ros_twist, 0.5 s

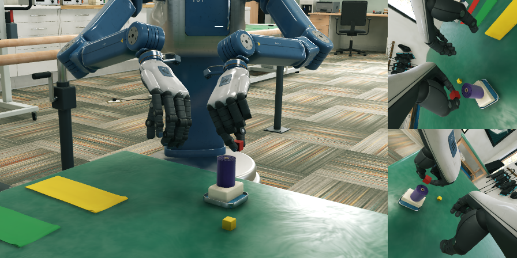R 901 -245 674, 12 -18 -98, 86 51 1, 90, tips 21 11 177, 30 122 178, 5 122 178, -18 123 173, -39 126 155. L 906 -52 651, 24 29 -93, -77 64 0, 8, tips 22 -46 176, 22 -87 178, 9 -64 89, -14 -61 80, -31 -59 72. Camera 2164 -363 1025, -96 15 -25, 15 99 1

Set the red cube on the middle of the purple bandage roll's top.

right_twist: {linear: {x: 0.002, y: -0.039, z: 0.005}, angular: {x: 0.00, y: 0.00, z: 0.00}}
right_gripper: {position: 0.090}
right_thumb: {thumb_x: 0.000, thumb_y: 0.000, thumb_z: 0.000}
right_index: {index_x: 0.000, index_y: 0.000, index_z: 0.000}
right_middle: {middle_x: 0.000, middle_y: 0.000, middle_z: 0.000}
right_ring: {ring_x: 0.000, ring_y: 0.000, ring_z: 0.000}
right_little: {little_x: 0.000, little_y: 0.000, little_z: 0.000}
left_twist: {linear: {x: -0.016, y: -0.041, z: -0.015}, angular: {x: 0.00, y: 0.00, z: 0.00}}
left_gripper: {position: 0.000}
left_thumb: {thumb_x: 0.000, thumb_y: 0.016, thumb_z: 0.005}
left_index: {index_x: -0.002, index_y: -0.015, index_z: 0.005}
left_middle: {middle_x: 0.000, middle_y: 0.000, middle_z: 0.000}
left_ring: {ring_x: 0.000, ring_y: -0.002, ring_z: -0.002}
left_little: {little_x: 0.000, little_y: 0.000, little_z: 0.000}
